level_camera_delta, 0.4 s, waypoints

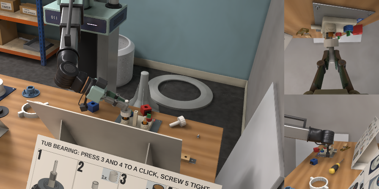R -11 650 1010, 91 42 -3, 4 0 100, 13. Base. Camera 752, 4 51 86, 100 -8 0

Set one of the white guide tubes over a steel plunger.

R500504500500500500496 B500499500
